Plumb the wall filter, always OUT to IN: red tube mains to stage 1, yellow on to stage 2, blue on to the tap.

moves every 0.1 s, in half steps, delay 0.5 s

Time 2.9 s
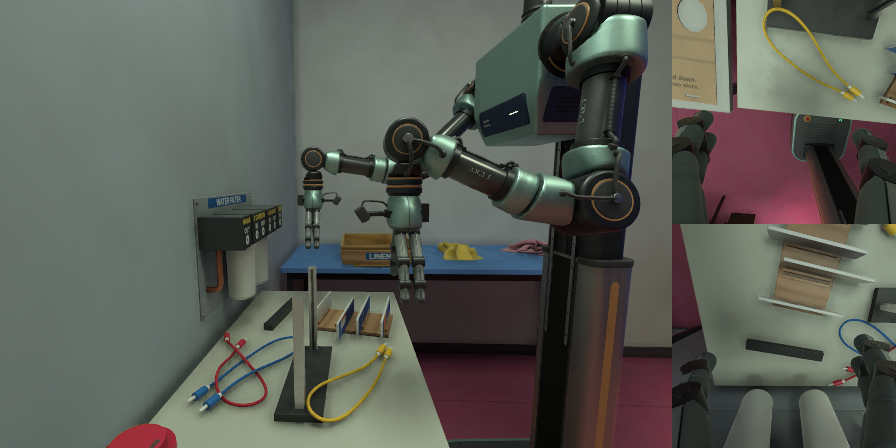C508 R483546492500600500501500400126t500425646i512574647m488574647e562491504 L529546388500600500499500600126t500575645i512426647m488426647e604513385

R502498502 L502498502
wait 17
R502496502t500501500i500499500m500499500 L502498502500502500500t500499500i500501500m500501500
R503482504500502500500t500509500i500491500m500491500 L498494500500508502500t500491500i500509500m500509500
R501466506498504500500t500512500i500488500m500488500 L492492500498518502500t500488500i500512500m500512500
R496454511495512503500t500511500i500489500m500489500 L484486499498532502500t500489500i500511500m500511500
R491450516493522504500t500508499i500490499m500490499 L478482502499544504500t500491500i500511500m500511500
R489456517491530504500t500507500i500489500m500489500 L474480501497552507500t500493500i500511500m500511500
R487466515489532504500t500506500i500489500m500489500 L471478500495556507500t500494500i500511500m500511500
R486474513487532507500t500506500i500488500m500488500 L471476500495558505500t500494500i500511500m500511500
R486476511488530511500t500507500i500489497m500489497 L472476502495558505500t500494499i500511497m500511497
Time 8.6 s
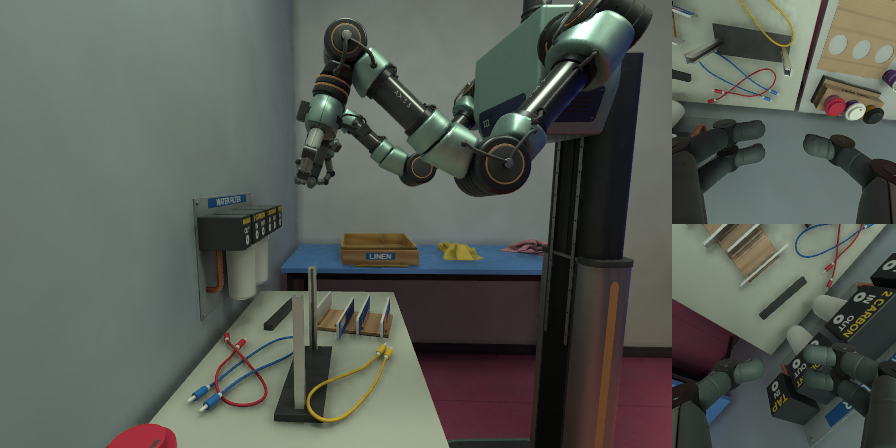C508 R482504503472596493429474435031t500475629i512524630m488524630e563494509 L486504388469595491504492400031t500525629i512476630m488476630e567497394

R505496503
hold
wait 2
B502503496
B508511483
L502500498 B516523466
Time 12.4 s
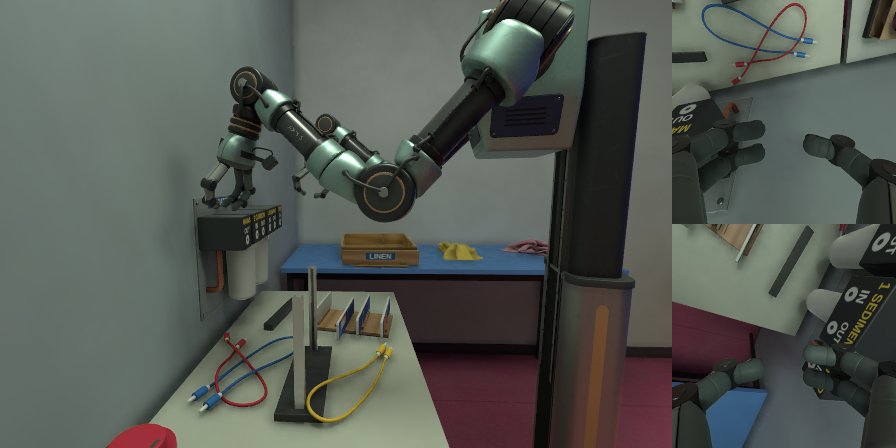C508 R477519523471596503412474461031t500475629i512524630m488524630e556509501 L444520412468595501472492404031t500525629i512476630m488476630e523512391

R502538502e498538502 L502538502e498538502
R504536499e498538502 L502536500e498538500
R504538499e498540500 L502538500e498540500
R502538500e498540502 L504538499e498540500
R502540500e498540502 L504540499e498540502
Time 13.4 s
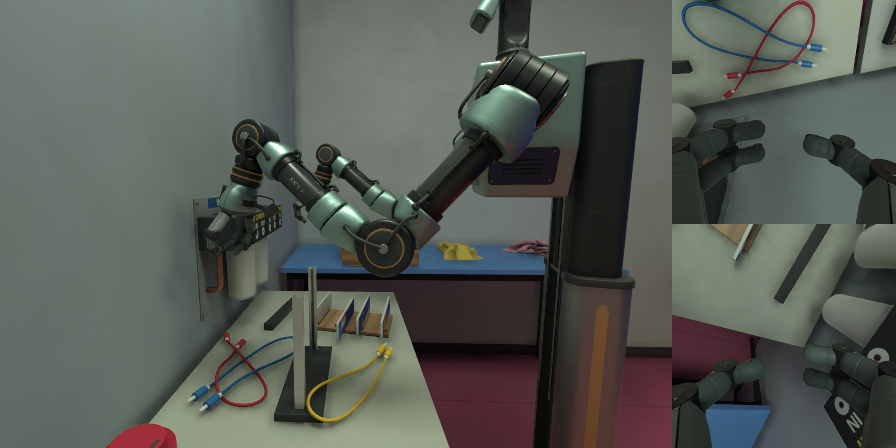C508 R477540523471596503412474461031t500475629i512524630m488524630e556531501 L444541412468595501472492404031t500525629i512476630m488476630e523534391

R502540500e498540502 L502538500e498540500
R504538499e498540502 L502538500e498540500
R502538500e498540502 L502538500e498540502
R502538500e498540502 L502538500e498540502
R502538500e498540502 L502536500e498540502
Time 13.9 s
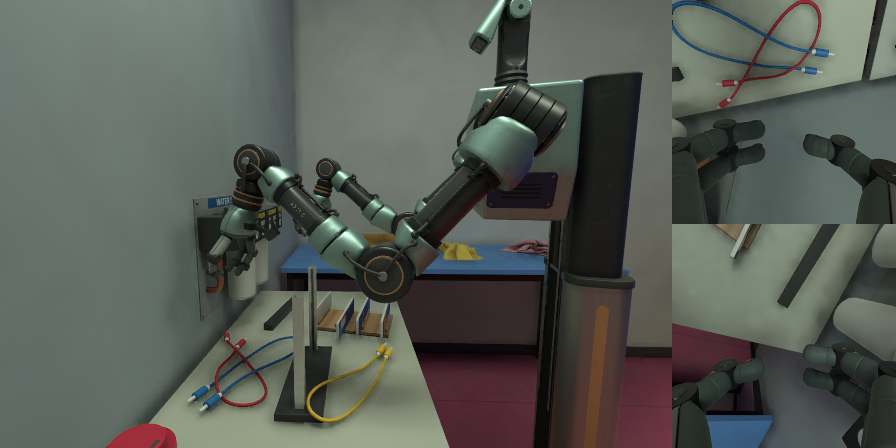C508 R477553523471596503412474461031t500475629i512524630m488524630e556542501 L444553412468595501472492404031t500525629i512476630m488476630e523545391

R502532500e496538503 L502532500e495538503
R502522502e495530503 L502522500e495530503
R502514502e496518503 L502514502e496518503
hold
R504500499
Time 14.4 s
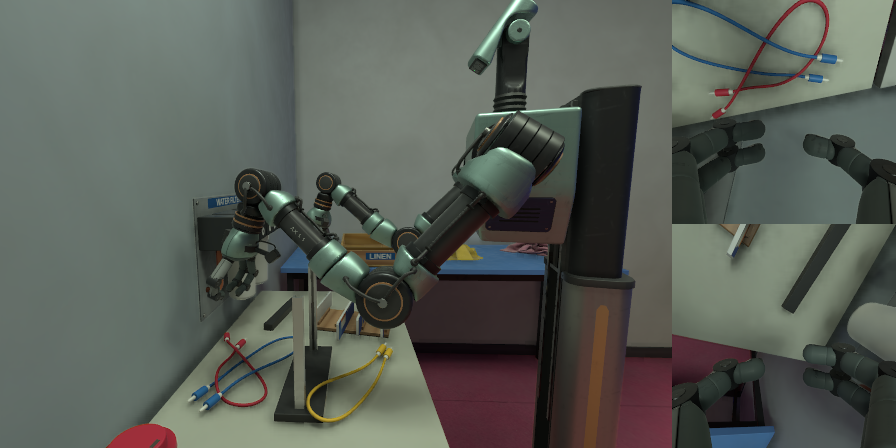C508 R477563523471596503412474461031t500475629i512524630m488524630e556553501 L444563412468595501472492404031t500525629i512476630m488476630e523557391

hold
hold
L502500500
L502502500t500497500i500504500m500504500
L499514506500504500500t500491500i500505500m500505500
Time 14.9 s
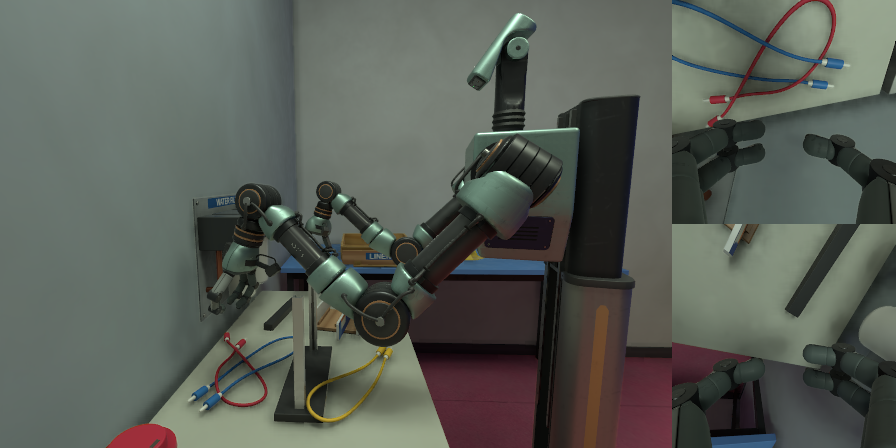C508 R477567523471596503412474461031t500475629i512524630m488524630e555558501 L444568412468595501472492404031t500525629i512476630m488476630e522561391

L495528513502510500500t500496500i500505500m500505500
L488542521502520498500t500497500i500505500m500505500
L483550526502528498500t500499500i500505500m500505500
L490552533503534495500t500498500
L501548535503536493500t500497500
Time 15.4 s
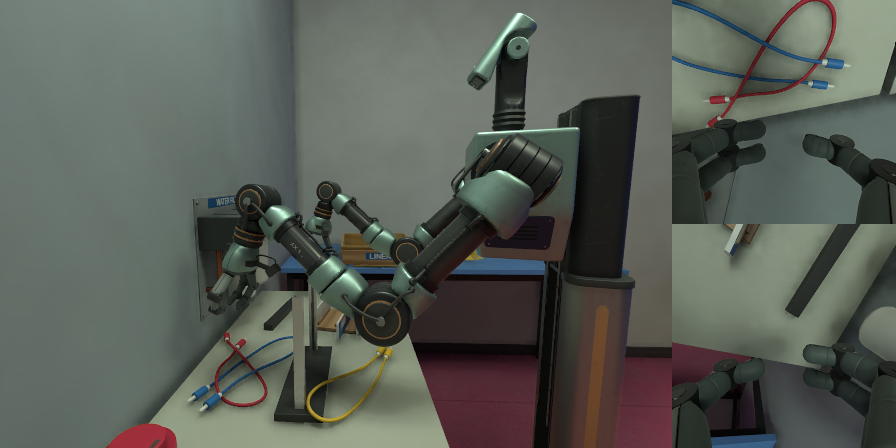C508 R477567523471596503412474461031t500475629i512524630m488524630e555558501 L443569412468595502470492405026t500522630i512479631m488479631e523561391

L514540538500536492500t500500499
L521534541500536490500t500497498i500504499m500504499
L516534538498534490500t500500499i500501500m500501500
L504538532498532492500t500496499i500503499m500503499
L499540525499524494500t500499501i500499500m500499500
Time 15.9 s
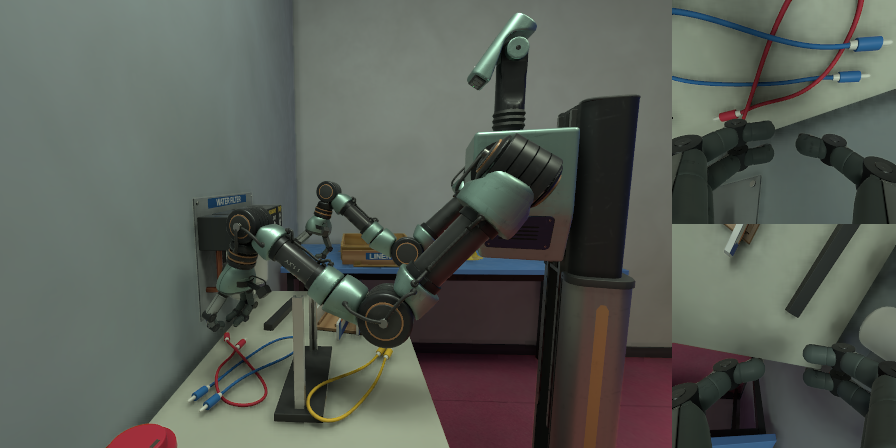C508 R477567523471596503412474461031t500475629i512524630m488524630e555558501 L441584421475596512444496417015t500517630i512485630m488485630e524562392

L497534513500514498500
L497518507i500498501m500498501
L500504502
L502498500500500500500
hold
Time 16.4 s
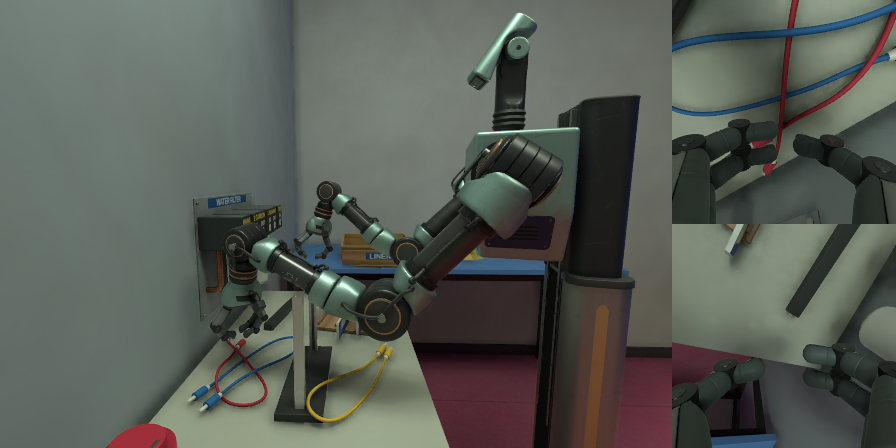C508 R477568523471596503412474461031t500475629i512524630m488524630e555558501 L443594430487598516423500436011t500515629i512487630m488487630e524561397

L502500500
L500510502500498498500
L497520505498496498500
L495526505498494498500
L497526505
L501520504500498500500
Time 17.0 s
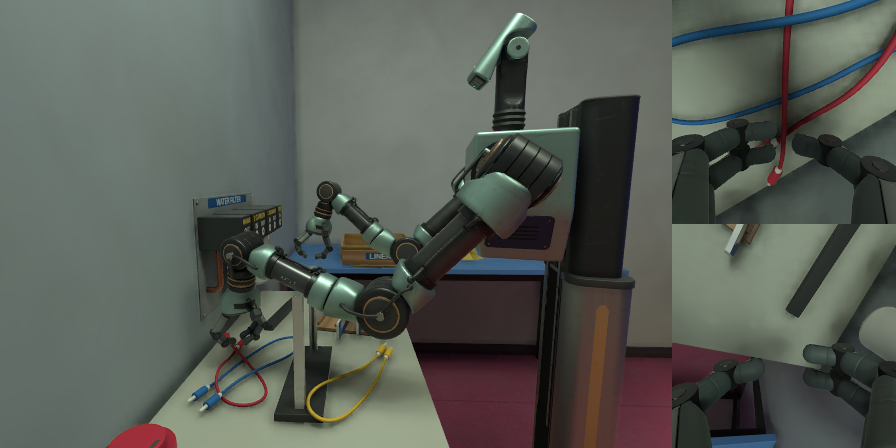C508 R477567523471596503412474461031t500475629i512524630m488524630e555558501 L443596430487598516422500437012t500515629i512486631m488486631e524561398

R502498500 L500516502
L500510502
L500504500
hold
hold
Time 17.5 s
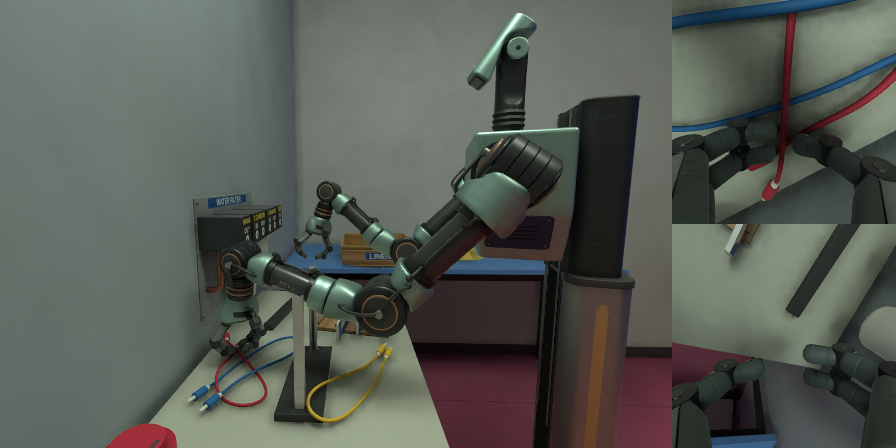C508 R477568523471596503412474461031t500475629i512524630m488524630e555558501 L442603431488598515425500434012t500515629i512486631m488486631e524561399

hold
Lt500495501i500505500m500505500
L502500500
Li500505500m500505500
Lt500496500i500505500m500505500
Lt500496500i500505500m500505500
Lt500501500i500506500m500506500
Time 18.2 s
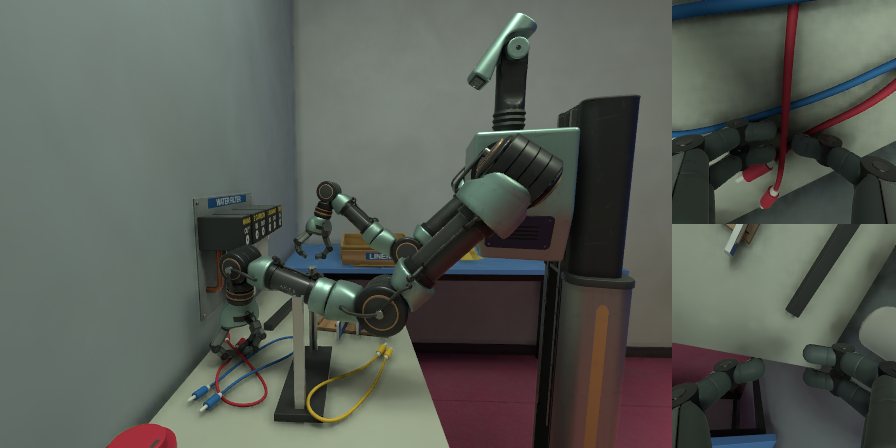C508 R477568523471596503412474461031t500475629i512524630m488524630e555558501 L441604431488598515425500434011t500515629i512486631m488486631e524561399

Li500506499m500506499
Li500507499m500507499
Li500507498m500507498
Lt500495497i500503497m500504497
Lt500489495i500507495m500507495
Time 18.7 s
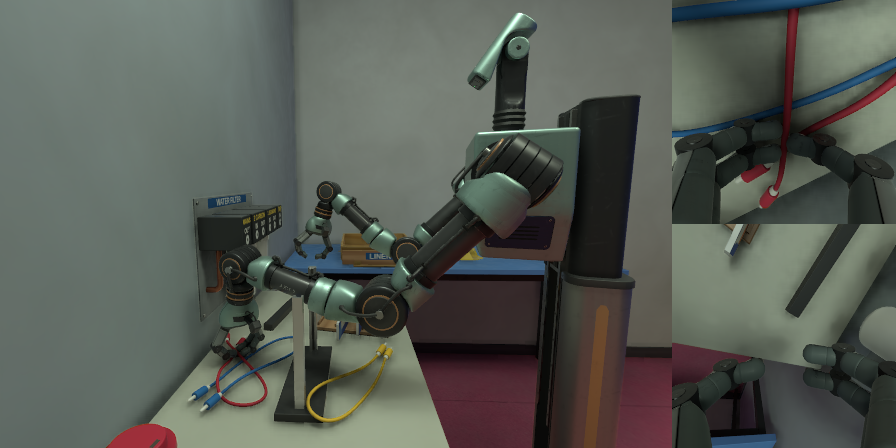C508 R477567523471596503412474461031t500475629i512524630m488524630e555558501 L441604431487598514425500434002t500511630i512492632m488492632e524561399

Lt500485491i500510492m500510492
Lt500485491i500512493m500511493
Lm500511493
Li500511493
hold
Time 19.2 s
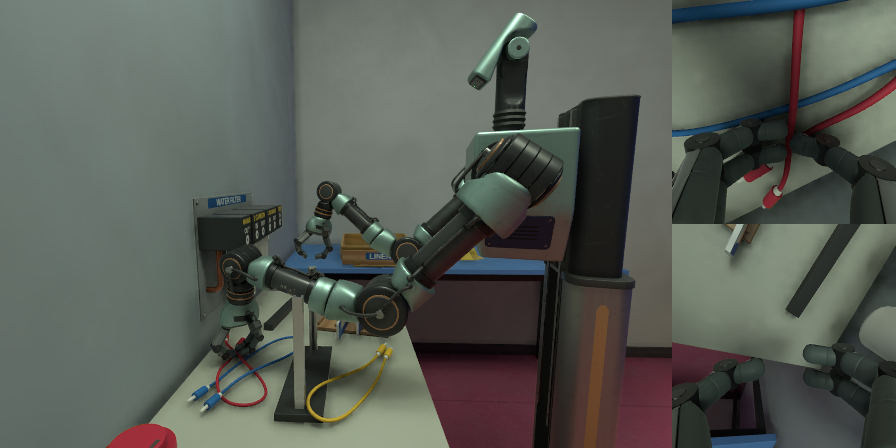C508 R477568523471596503412474461031t500475629i512524630m488524630e555558501 L441604432488598514425500434001t500513630i512495631m488495632e524561399

hold
hold
L506486499505500503500
L510470500510502508500
L514456499517506513500
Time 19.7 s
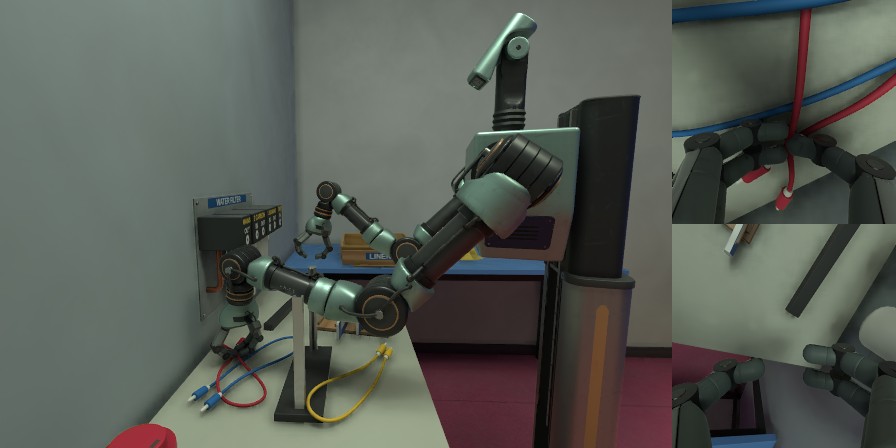C508 R477567523471596503412474461031t500475629i512524630m488524630e555558501 L441604431488598514425500434000t500511629i512496631m488496630e524561399

L522450499521512514500
L539464500516520507500
L551484502508528500500
L556496503503532495500
L556504503500532492500
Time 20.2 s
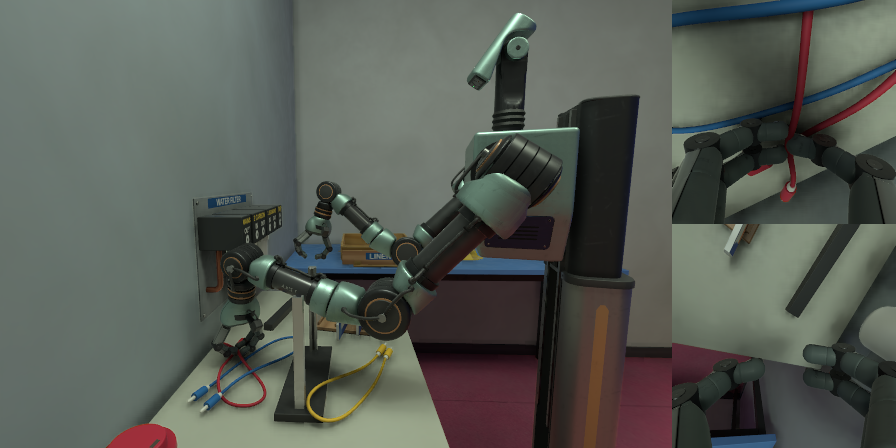C508 R477568523471596503412474461031t500475629i512524630m488524630e555558501 L442601432484597519424501435000t500511629i512496631m488496630e527564396

L544522503492526489500
L531538504483518489500
L517538503482508490500
L507530503484504493500
L502516502491502496500
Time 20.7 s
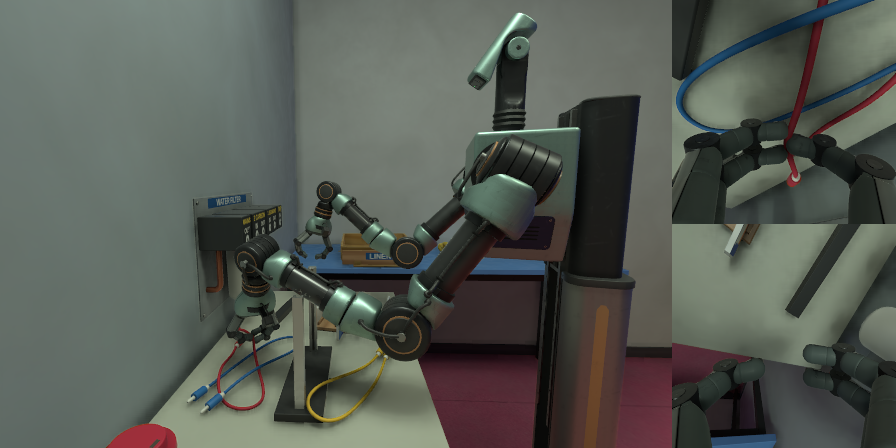C508 R477568523471596503412474461031t500475629i512524630m488524630e555558501 L455595432490594532410505456000t500511629i512496631m488496630e533569391

hold
L502498500
hold
hold
hold
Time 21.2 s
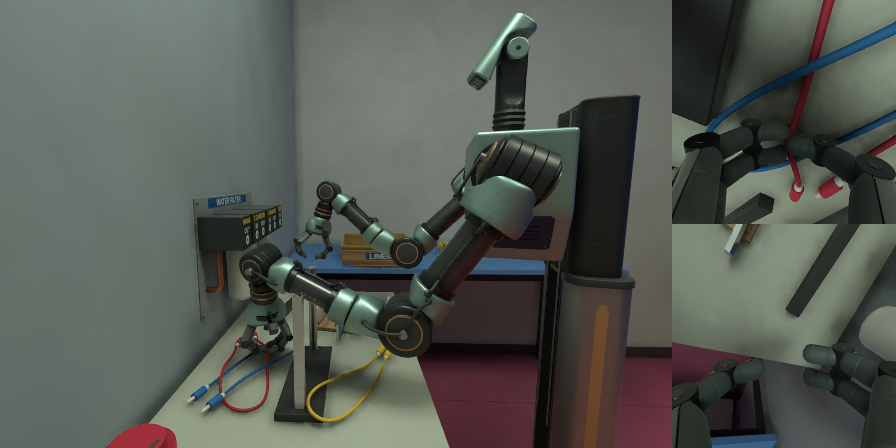C508 R477568523471596503412474461031t500475629i512524630m488524630e555558501 L460604433500598521407507464000t500511629i512496631m488496630e533568397

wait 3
L504494499502508502500
L504492499507520503500
L504494499505528503500
L502496502500530502500
L503500504496528499500
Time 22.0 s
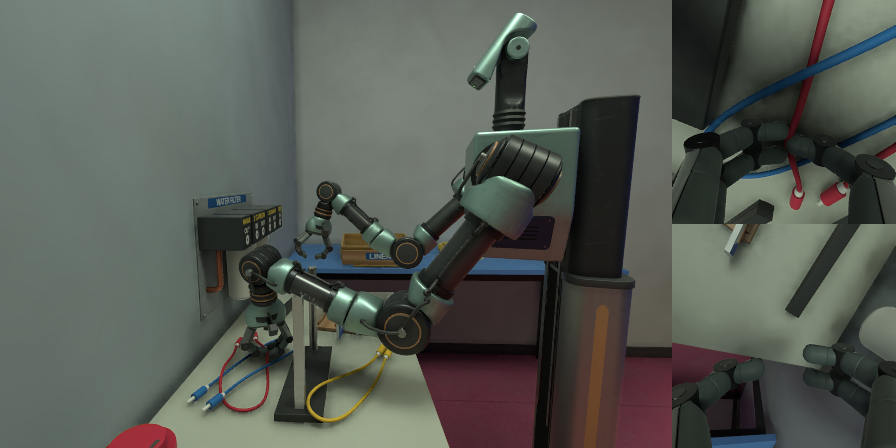C508 R477568523471596503412474461031t500475629i512524630m488524630e555558501 L460604432500598521407507464000t500511629i512496631m488496630e533568397

L503502504493524497500
L502500502496514499500
hold
hold
hold
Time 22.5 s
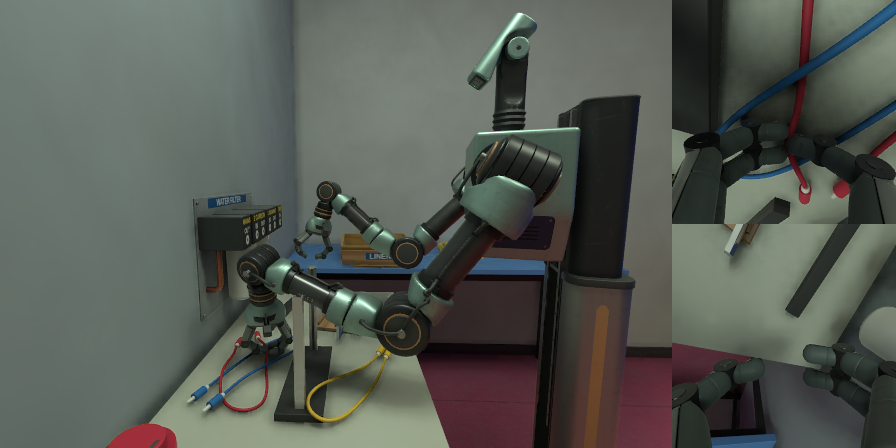C508 R477567523471596503412474461031t500475629i512524630m488524630e555558501 L460603433503597523401507484000t500511629i512496631m488496630e531567397

hold
hold
Lt500492495i500505496m500504496
Lt500504498i500492499m500492499
Lt500513501i500483500m500483500
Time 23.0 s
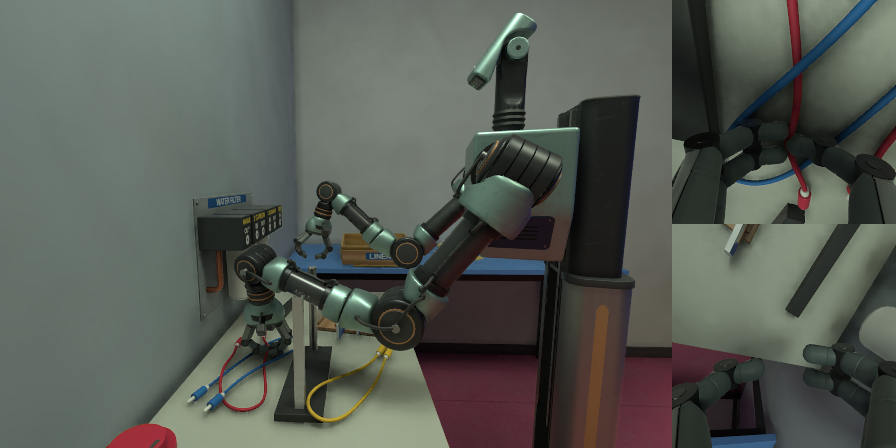C508 R477567523471596503412474461031t500475629i512524630m488524630e555558501 L460604433506598520401507492000t500511629i512496631m488496630e531566398

Lt500515502i500481500m500481500
Lt500513503i500485500m500485501
Lt500506501i500493500m500492500
Lt500501500m500497500
hold
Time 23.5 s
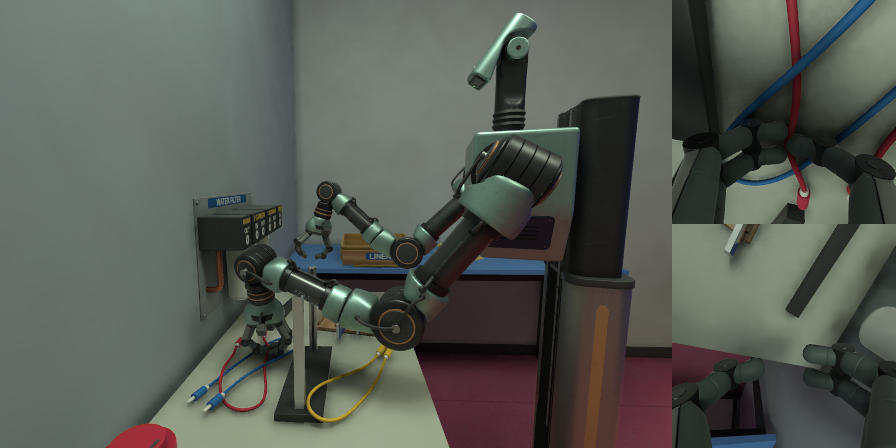C508 R477568523471596503412474461031t500475629i512524630m488524630e555558501 L460604433506598520401507492007t500514628i512490630m488490630e531566398

Lt500499499
hold
L502496500
L502494500
L496484501500500502500
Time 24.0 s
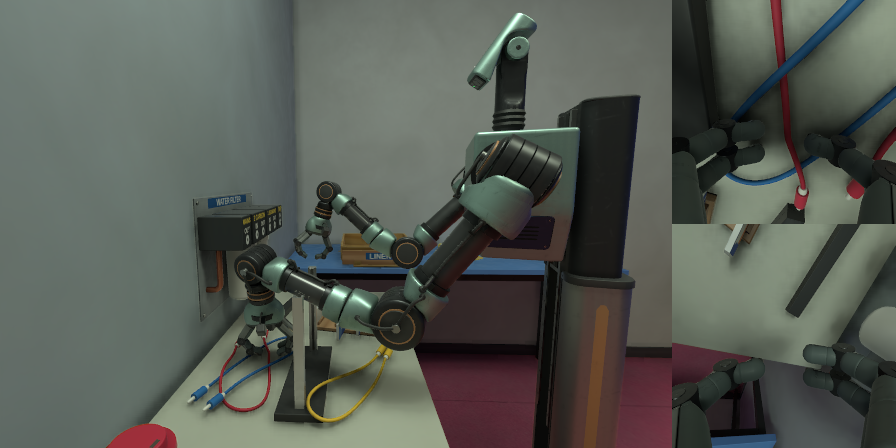C508 R477568523471596503412474461031t500475629i512524630m488524630e555558501 L460604433506598520401507492032t500525630i512476630m488476630e531566398

L486472501502502502500
L459470508507508505500
L432474518512512508500
L419474525516516507500
L426474526514516507500
L439482521509512506500
L462496514505508505500
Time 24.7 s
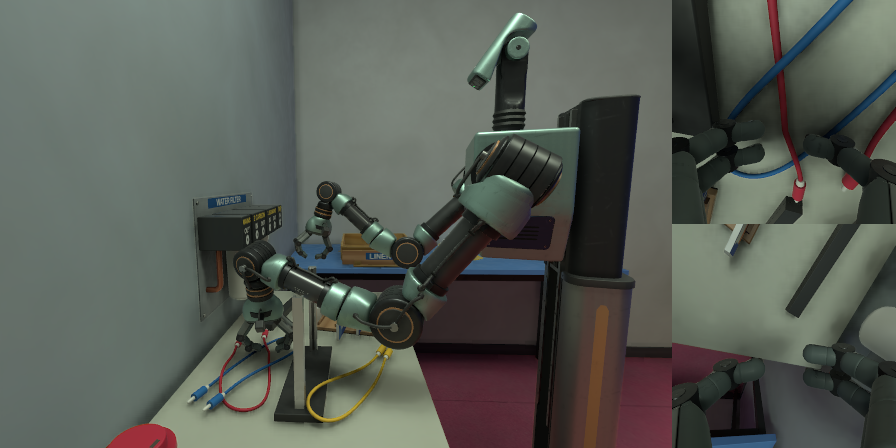C508 R477567523471596503412474461031t500475629i512524630m488524630e555558501 L456599434505598522400506495032t500525629i512476630m488476630e527564398

L481500508
hold
L502498500
hold
L502500500t500497500i500503500m500503500
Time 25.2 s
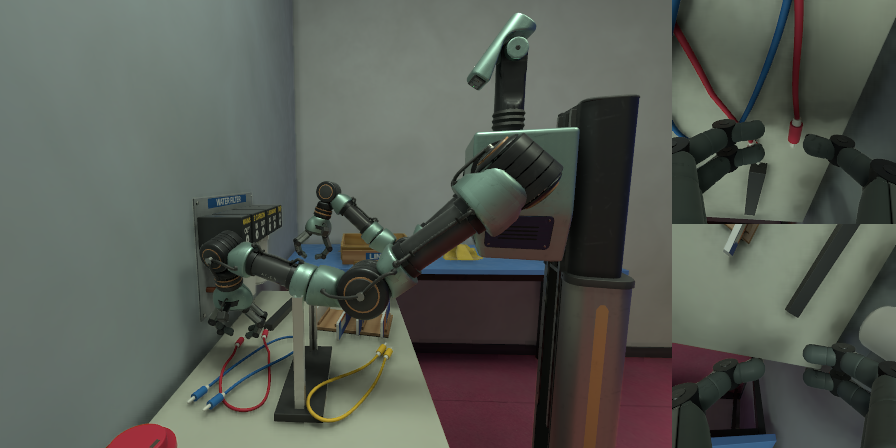C508 R477568523471596503412474461031t500475629i512524630m488524630e555558501 L438595440503595531400501508032t500525629i512476630m488476630e513549400

L503514504502502498500t500495500i500505500m500505500
L504530509505502493500
L504532511504502491500i500505500m500505500
L504528511505502493500t500498500i500504500m500504500
L504522509503502495500t500498500i500504500m500504500
L504516507t500497500i500504500m500504500
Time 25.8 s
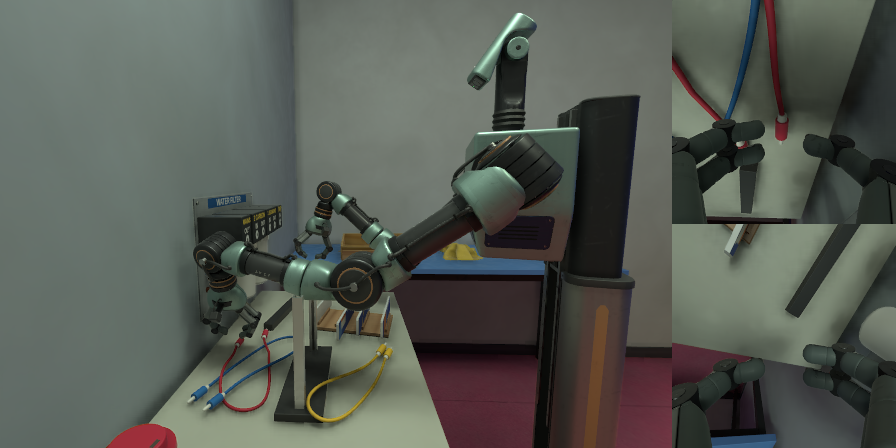C508 R477568523471596503412474461031t500475629i512524630m488524630e555558501 L437597440504595532400501508027t500523629i512478630m488478630e512548400

L505508503t500496500i500504500m500504500
Lt500496500i500504501m500504500
Lt500496500i500504501m500504500
L502502500t500496500m500504501
Lt500501499i500504501m500500501
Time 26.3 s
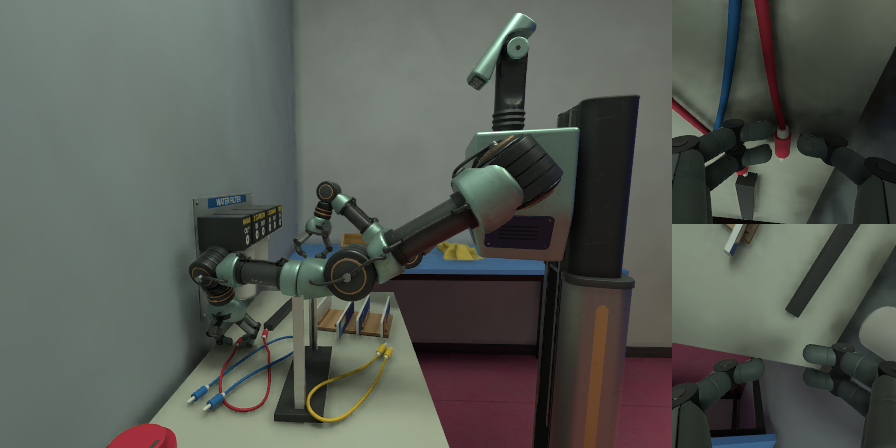C508 R477568523471596503412474461031t500475629i512524630m488524630e555558501 L438605443510593534401507510017t500519630i512484630m488484630e509544402

L502500498t500497497i500501500m500503498
L501490494502494502500t500491494i500506497m500508495
L499476486507488505500t500486491i500509495m500511493
L498464480512480510500t500488494i500509496m500510495
L499456476515472513500t500491495i500506497m500508496
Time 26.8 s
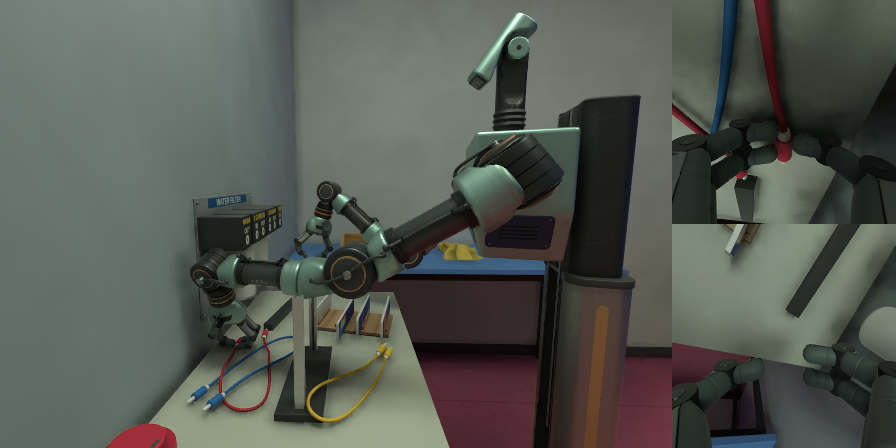C508 R477567523471596503412474461031t500475629i512524630m488524630e555558501 L438605444510593534401506510010t500515630i512488629m488488631e509544402

L501458475515468515500
L500462480515468515500t500490495i500506497m500509496
L500466482515468515500t500489494i500507496m500510495
L498466482515466515500t500490495i500506497m500509496
L498468482513466516500
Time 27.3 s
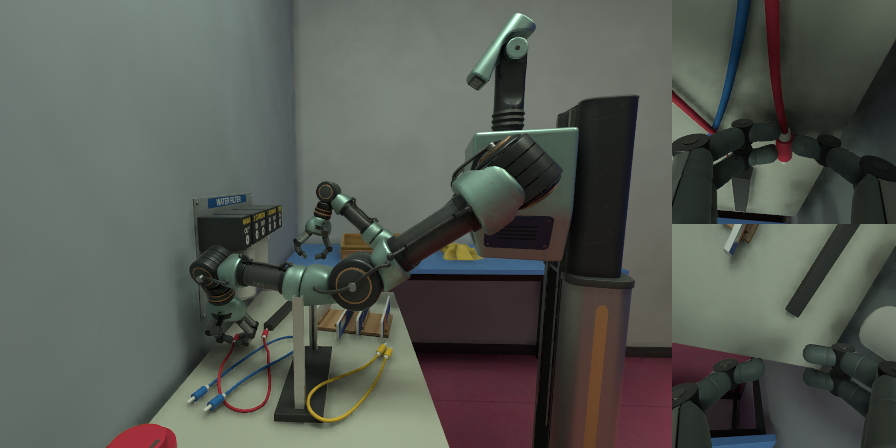C508 R477568523471596503412474461031t500475629i512524630m488524630e555558501 L437599441501591541400501499008t500514629i512490629m488488631e515553395

L499470484511468516500
L499474486509472514500
L500480490508478511500
L501488496
L502496498500496502500
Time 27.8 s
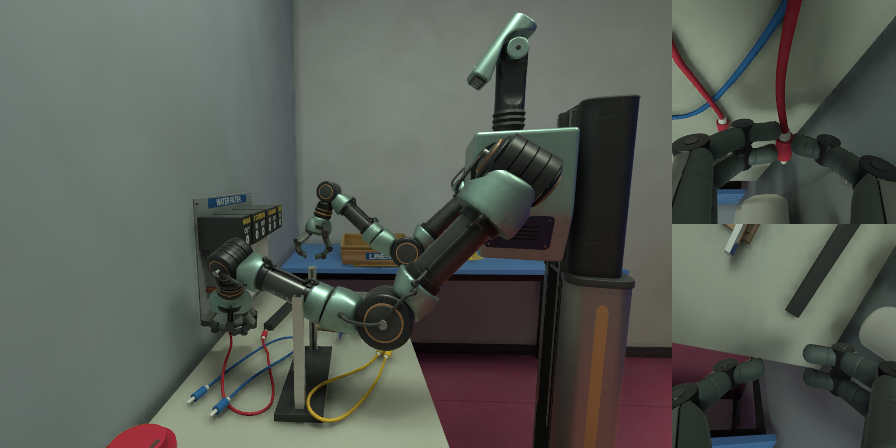C508 R477568523471596503412474461031t500475629i512524630m488524630e555558501 L435590435474583549406489468008t500514630i512490630m488488631e526564386

L502498500
hold
hold
hold
L501498504
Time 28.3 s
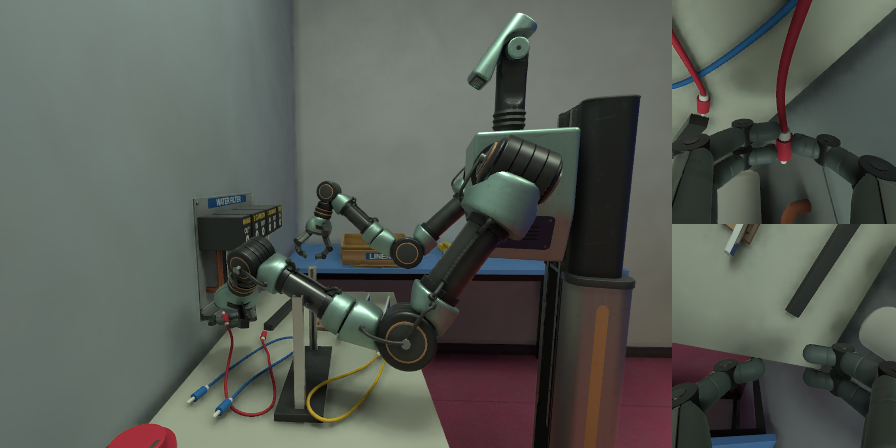C508 R477567523471596503412474461031t500475629i512524630m488524630e555558501 L435585433458577548415484450008t500514630i512490630m488488631e531568383

L500498508500502500500 B499500502
L499496516 B498501505
L497496523500504500500 B497502508
L494496532500504500500 B496502511
L494498538500506500500 B495503513
L493498546500506500500 B494503515
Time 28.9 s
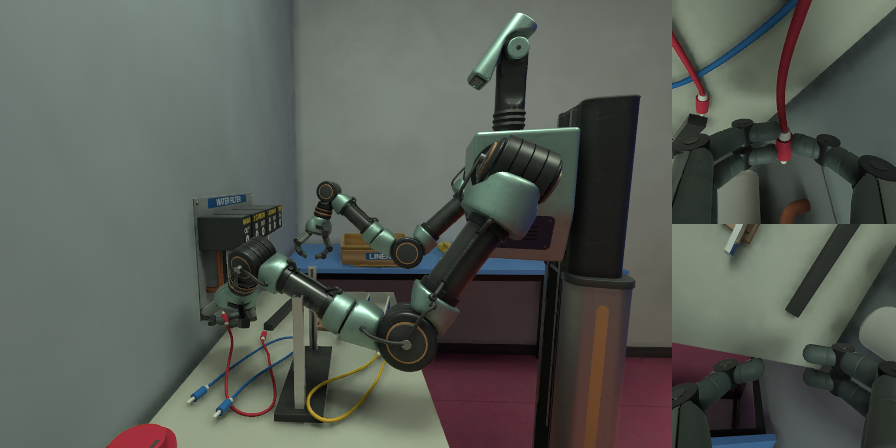C508 R477568522471596503412474461031t500475629i512524630m488524630e555558501 L435585433457577547415484450008t500514630i512490630m488488631e531568384

L492496553500506502500 B493503518
L491498557500508502500 B493503519
L491496563500508500500 B492504521
L489498566500508500500 B492504522
L489498568500508500500 B492505523
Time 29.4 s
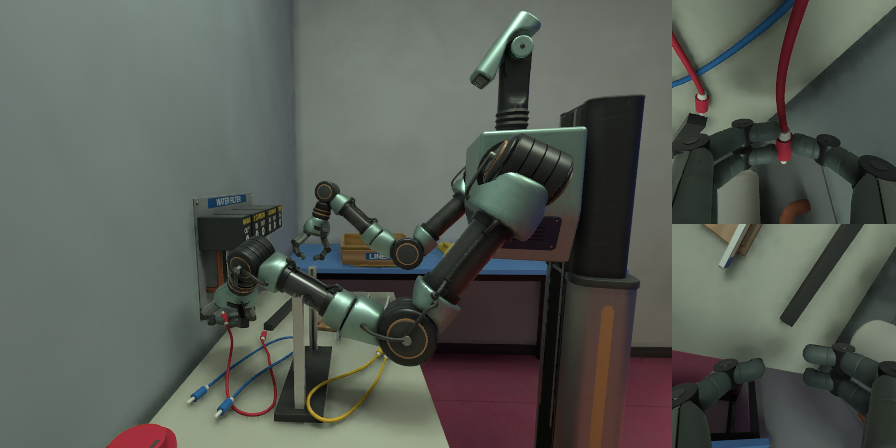C508 R475568516471596502413474458031t500475629i512524630m488524630e554558497 L434585433458577548415484450008t500514630i512490630m488488631e532566386

L489496568500510500500 B492505523
L488496570500510500500 B491505523
L489496566500508502500 B491504522
L489496568500508500500 B491504523
L491498565500508500500 B492504522
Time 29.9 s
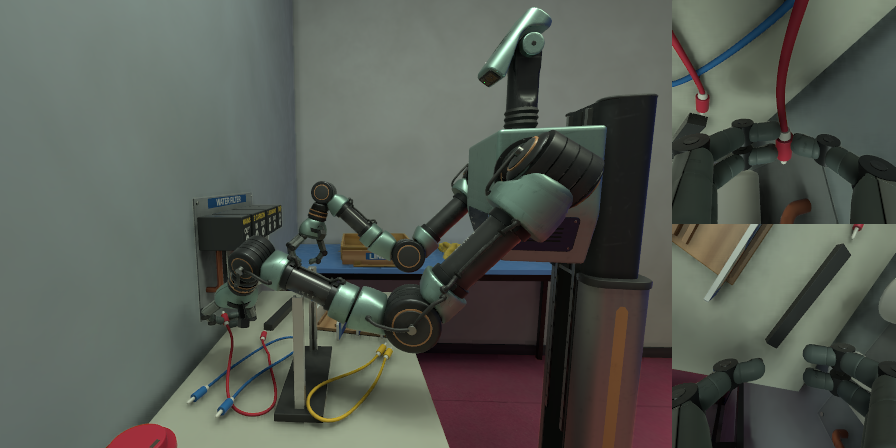C508 R473568502471596499417474451031t500475629i512524630m488524630e553558489 L434585433457577547415484450008t500514630i512490630m488488631e535561389

L490498561500508500500t500489494i500508497m500510495 B492504521
L491498555500508500500t500490494i500507497 B493503519
L491496547500506502500 B494503516
L493496544500506502500 B495503514
L495498536500504500500 B495502512
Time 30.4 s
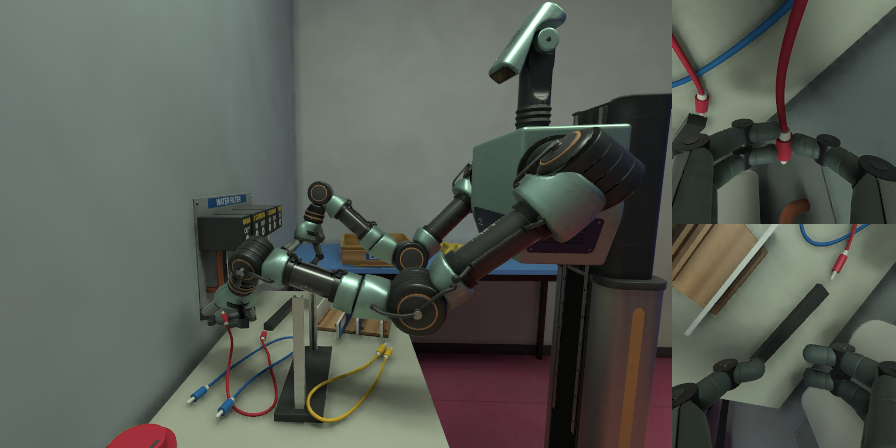C508 R471567487471596497421474444031t500475629i512524630m488524630e553558480 L435585433457577547415484450008t500514630i512490630m488488631e537552389

L497496527500504500500 B496502510
L498496521 B497501508
L500496512
hold
hold
